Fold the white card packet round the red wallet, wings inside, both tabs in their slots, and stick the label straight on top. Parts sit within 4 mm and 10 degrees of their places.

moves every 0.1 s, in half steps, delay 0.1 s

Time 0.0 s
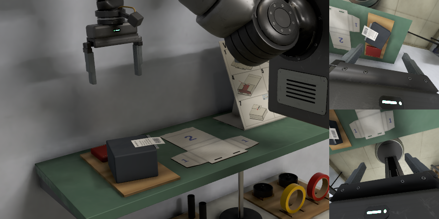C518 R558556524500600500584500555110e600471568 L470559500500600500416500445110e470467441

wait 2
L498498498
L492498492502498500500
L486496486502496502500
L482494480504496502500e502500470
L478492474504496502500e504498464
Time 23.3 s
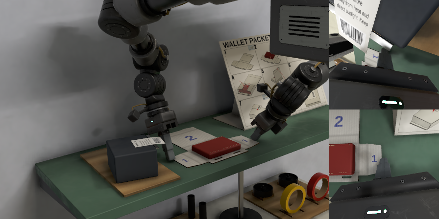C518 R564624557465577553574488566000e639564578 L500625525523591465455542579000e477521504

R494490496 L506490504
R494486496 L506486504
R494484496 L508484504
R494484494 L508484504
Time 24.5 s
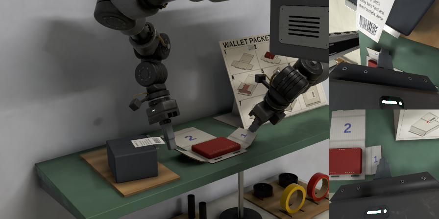C518 R562616555465577553574489566000e641567575 L502617526523591465455542579000e475515504

R488488492 L512488508
R496500498 L506500502
R504512504 L496512496
R510522508 L490524492e500506500
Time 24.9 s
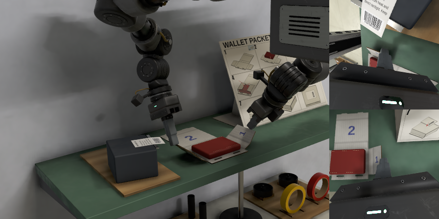C518 R561614554465577553574489566000e640567574 L503615527523591465455542579000e475514504

R510526508 L490528492e502510502
R508526506 L494526494e502514498
R508524506 L494524494
R508516506 L494516496
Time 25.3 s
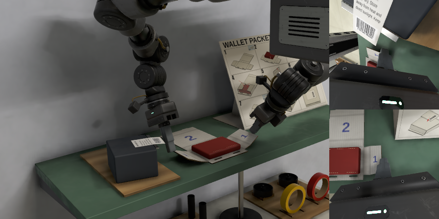C518 R563619556465577553574489566000e641565577 L501620525523591465455542579000e475516503

R508508506 L492508494500502502500
R506504504496494504500 L494502494500512510500
R502502502494488506500 L498500494500524520500
R500500502492482508500 L502500496500532526500
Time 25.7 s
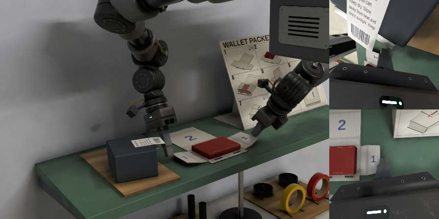C518 R564621557462577551573491568000e641561581 L499622524518591464458540581000e477517505

R500502500492482506500 L500500496498532528500
R500502500492482506500 L498500496498532530500
R500502498492484506500 L498498496500530528500
R500500500 L500498496500520518500
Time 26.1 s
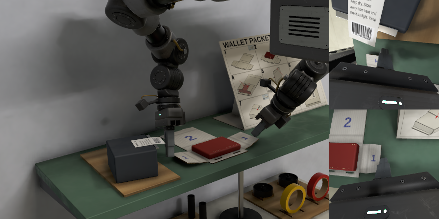C518 R564622557454578543566497575000e641555586 L499622523496592462468535588000e482516511

hold
L500500500500502502500
L500500500
hold
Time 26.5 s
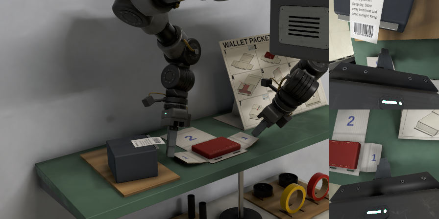C518 R564622557451578539562500578000e639550590 L499622523485592463473532591000e485515513

R500502500 L500502500
R500506500 L500508502
R498506498 L504508504500502500500
R494504496 L506506506
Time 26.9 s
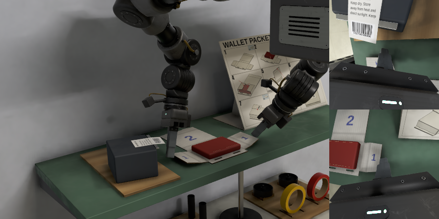C518 R564623557451578539562500578000e638550590 L499623523484592463474532591000e486516514

R492498494 L508496506
R492488494 L508488504
R490478492 L512478506
R486472490 L514472510
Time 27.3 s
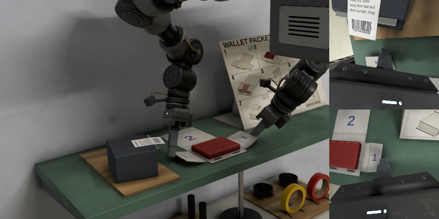C518 R563621557451578540563499578000e639552588 L500622524484591463474532591000e487516514

R482470486 L520468512
R478470484 L522468514
R476470484 L526472516
R472472482 L528476516
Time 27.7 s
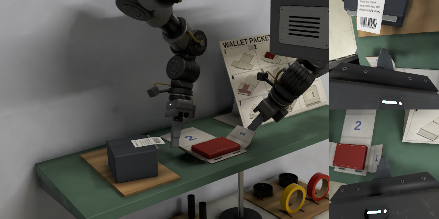C518 R560616555451578540563499578000e646561582 L503615526483591463474532591000e487512516

R470476482 L530478518500500496500e516478514
R470482480 L532484520502500494500e516476514
R468488480 L532488520504500492500e510482510
R468492478 L532494520506500490500e502488502
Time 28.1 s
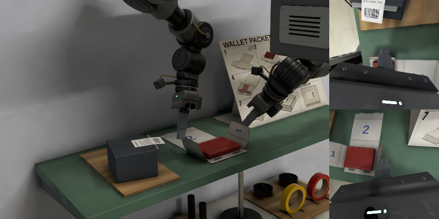C518 R555611551451578540563500578000e646568574 L508611529485592464474532591000e490508518

R468498478 L532500520508500486500
R468502480 L532504520510500484500
R470504482 L528506520512500482500
R472506482 L524508516514500480500
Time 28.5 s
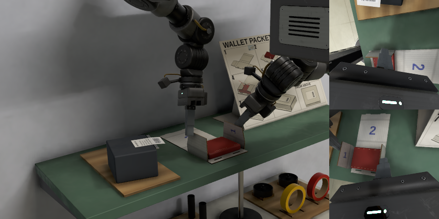C518 R549610547451578539562500578000e641571570 L514611533493595469477529593000e490507518

R476508484 L522510514514500478500
R478510486 L520512512514500478500
R486508490 L514510510512500482500
hold
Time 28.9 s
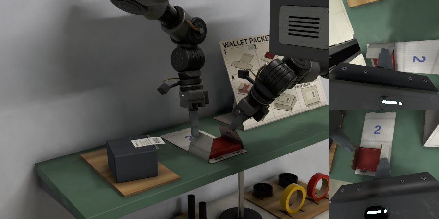C518 R545612544451578539563500578000e635572568 L518613536507597478481523595000e484508514

R498502498
hold
hold
R494506496 L506506504502498496500
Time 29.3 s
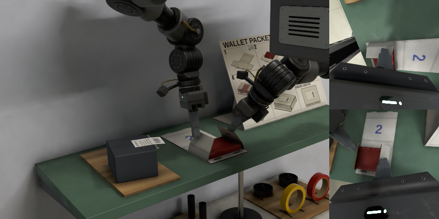C518 R544612544451578539563500578000e634571568 L519613536509597479482522596000e482509512

R490512494 L510512506504498494500
R488516492 L512516506504500494500
R490518494 L510518506
R492518496 L508520504
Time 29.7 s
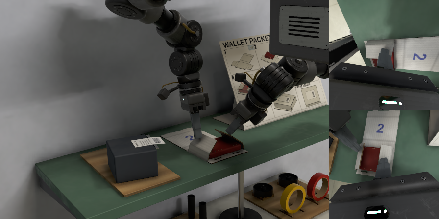C518 R543614543451578540563500578000e631570568 L520615537512598482482520596000e481511511

R496518498 L504520502
R500516500 L500516500496500504500
R502514502 L498512498494500506500
R504512502 L496510496494500510500
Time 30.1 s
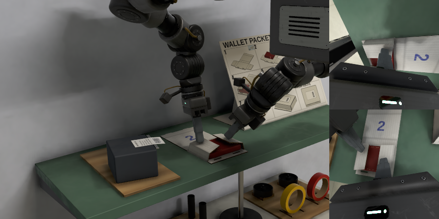C518 R542617542451578539562500578000e629569570 L522618538511597480482522596000e484513513

R504510504 L494508496494500510500
hold
hold
R502504502
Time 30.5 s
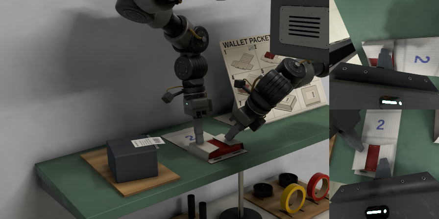C518 R542618543450577539562501578000e628568570 L521619538507597478481523595000e487514515

hold
hold
hold
hold
R498500496508502508512 L496504498
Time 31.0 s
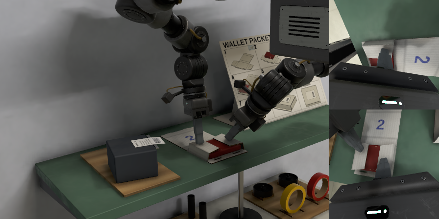C518 R542618543450578539562500578000e628568570 L521619537507597478481523595000e487514515

R496498492514504516527 L494506496
R492498492518506520500
R488498488516506518540 L492506494
R486498484512508514540
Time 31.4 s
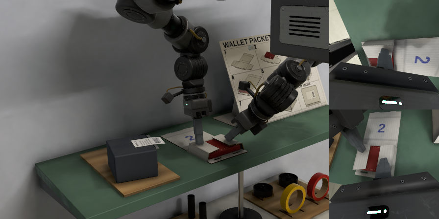C518 R542618541445570546564500577000e614555576 L521619537507597478481523595000e486514515

R488498482506508508540
R488500482502510502537
R488500482500510500537 L498506498
R488502484500508500500
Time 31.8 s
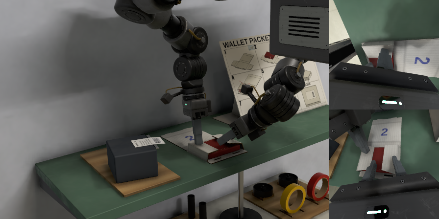C518 R539617538443563553568500573052e604552572 L521619537507597478481523595000e486514514

R488502484500506500500
R490502486498504498500
R494504490496502496500 L496504498
R498508496492500492500 L496502498
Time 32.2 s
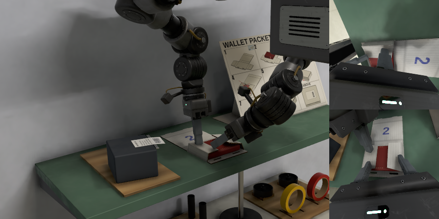C518 R537617535446563556572500570075e603556568 L521619537507597478481523595000e486514514

R498512498488498490500 L496498500
R500516498486500488500 L492480508
R500518500486500490500 L488464522502498502500
R502516502492498492500 L482466546512490506500
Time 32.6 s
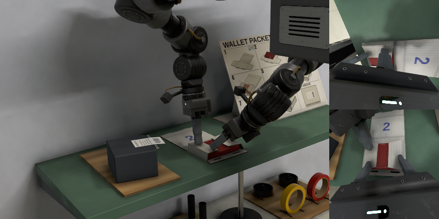C518 R536618534450570552572500569075e609562566 L520618537507597478481523595000e486513514

R502516502 L476482566522482510500
L472496580526478512500e504488506
L472500586528476512500
L474500588530476514500
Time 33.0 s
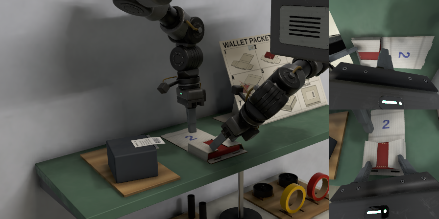C518 R536618534452572550572500569075e612564566 L516614549503599490470511595000e486509515

L472500586530476514500
L472504584530478514500
L470508584530478514500
L466516584530482514500
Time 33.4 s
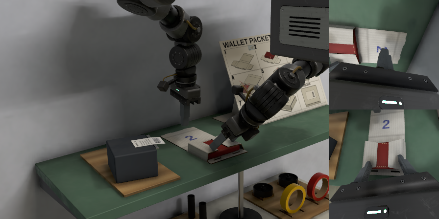C518 R536618534452572550572500569075e612564566 L510614567493599512454486588000e489511517

L462524582530486516500
L464530566526494514500e522528510
L472528550520498512500
L482518528512500508500
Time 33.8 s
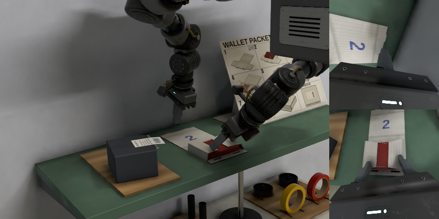C518 R536618534452572550572500569075e612564566 L503618582482594528450467580000e493516519

hold
hold
hold
hold
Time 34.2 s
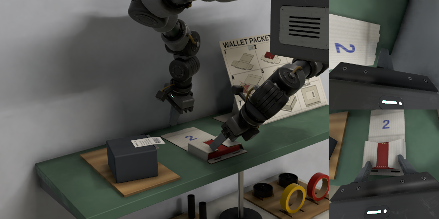C518 R536618534452572550572500569075e612564566 L502620584480593532451462578000e494517519

hold
L498502502
L498504502
hold
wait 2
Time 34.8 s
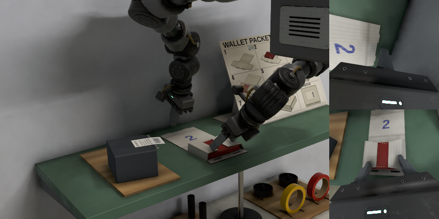C518 R536618534452572550572500569075e612564566 L502620584480593532451462578000e494518519

R502512502
R502506502
R502504504
R504502504
R506502504
R508502506
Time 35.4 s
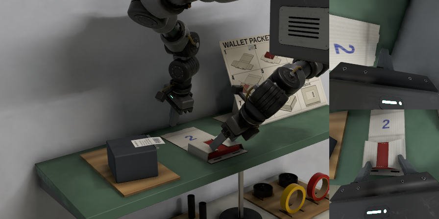C518 R537618534452573549572500570075e613565566 L502620584480593532451462578000e494518519

hold
R506504506
hold
hold
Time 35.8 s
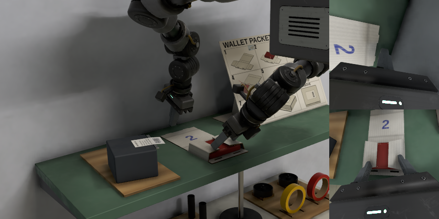C518 R537618535452573549571500570075e614565566 L502620584480593532451462578000e494518519

hold
R504504504
R506504504498502500516
hold
R504506504
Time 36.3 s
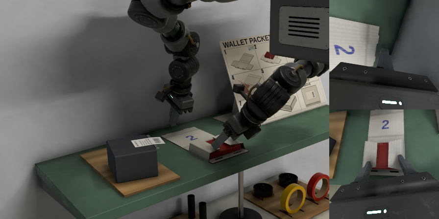C518 R538618535452573549571500570080e614565567 L502620584480593532451462578000e494518519

hold
hold
hold
hold
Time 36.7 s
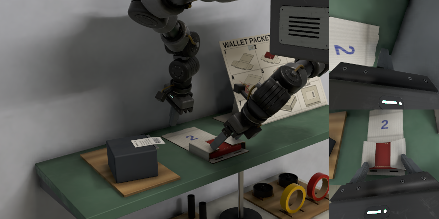C518 R538618535452573549572500570090e614565567 L502620584480593532451462578000e494518519

R500510502
R500512502
R500516502
R500518502
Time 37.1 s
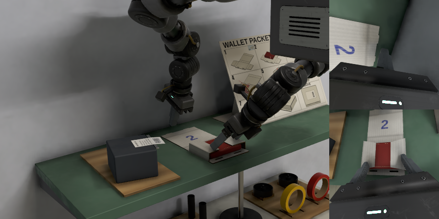C518 R538618535452573550572500570090e614565566 L502620584480593532451462578000e494518519

hold
R500518504
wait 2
L502512500
L504524500500498500500
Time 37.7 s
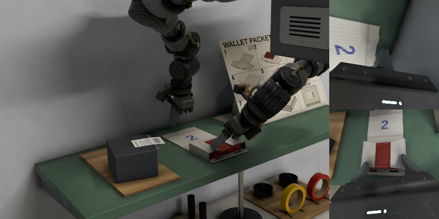C518 R538618535452572550572499570091e613564566 L502620584480593532451462578000e494518519

L502532500
L500528500
L500520498
L504510496
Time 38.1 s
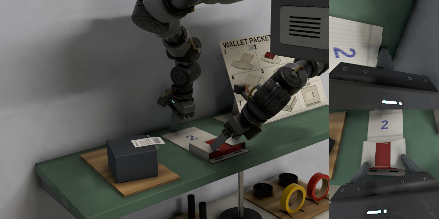C518 R538618535452572550572499570090e613564566 L503625584479593532450462578000e495521519

L504506494
L506506492
L506506492498500498500
L506506492
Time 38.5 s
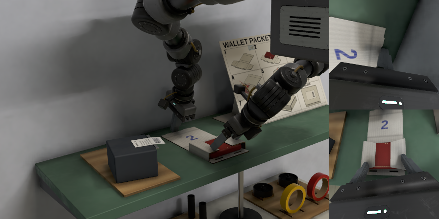C518 R538618535452572550572499570090e613564566 L503625583479592532450461577000e495522518

L504504492
L504502494
L504498494
L504492496
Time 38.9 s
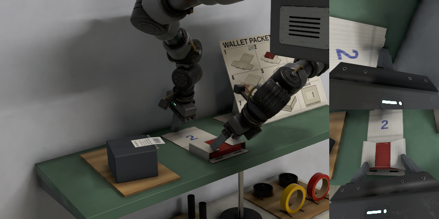C518 R538618535452572550572499570090e613564566 L503625583479592532450461577000e495522518

R500518504496500500500 L504486496
L504484496
L504480494
L504474492
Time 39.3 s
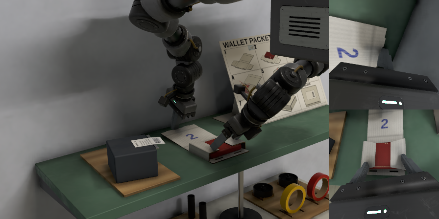C518 R538618535452572550572499570090e613564566 L503623583479592532450461577000e494520518

L506464490
L508458488
L512450484e486456500
L514444480
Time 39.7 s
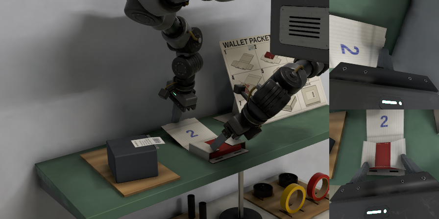C518 R538618535452572550572499570090e613564566 L504615581479592532450461577000e490513517

L520440472
L524438464
L530436456
L530442456
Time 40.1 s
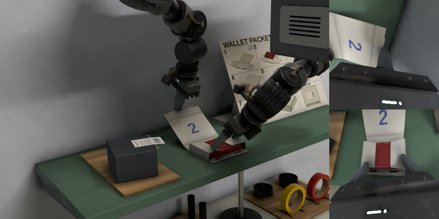C518 R538618535452572550572499570090e613564566 L507604577479592532450462577000e487506516

L510480484
L486522522
L470558546e520536512
L468572550
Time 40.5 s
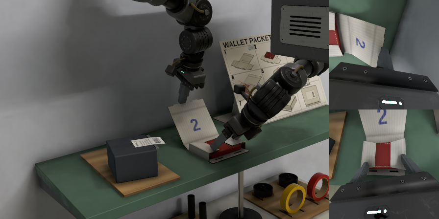C518 R538618535452572550572499570090e613564566 L509600575479593532450462578000e487505516

L472570544
L474562538
L480554530
L486546522
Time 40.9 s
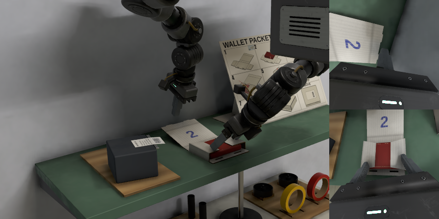C518 R538618535452572550572499570090e613564566 L504612582480593531450463578000e491512518

L492528512
hold
hold
hold
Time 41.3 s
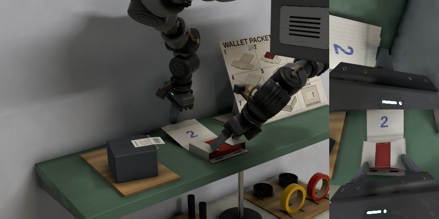C518 R538618535452572550572499570090e613564566 L502618584480593531450463578000e493517519

L500516500
L502526496
L506524492
L506510492
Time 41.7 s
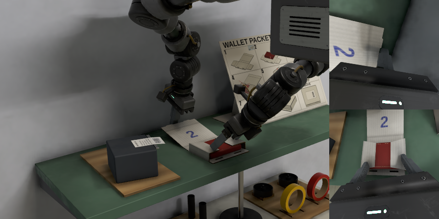C518 R538618535452572550572499570090e613564566 L503621584480593531450463578000e494519518

L504500494
L502492494
L506474490
L510456486e484460500
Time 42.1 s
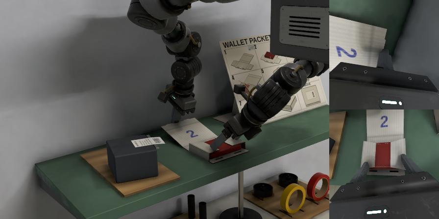C518 R538618535452572550572499570090e613564566 L503620583479593532450462578000e493519518

L514446478496500496500
L518446474492500494500
L520448468486500490500
L522450466480500488500
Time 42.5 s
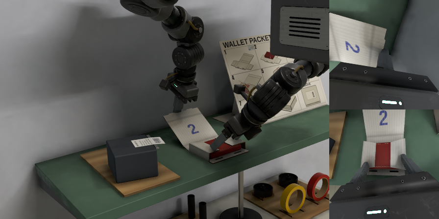C518 R538618535452572550572499570090e613565566 L506609579481594529449465579000e489511517

L526454460476500484500
L528458458474500482500
L532464452472500482500
L534468448470500480500
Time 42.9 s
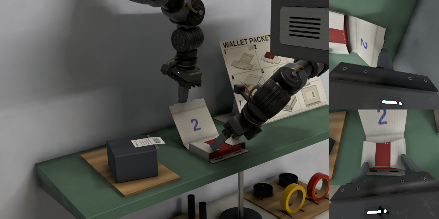C518 R538618535452572550572499570090e613565566 L511600571491599514446483583000e487503517

L536474444470500480500e500478502
L536478444472500482500
L536484444476500486500
L534494448480500488500
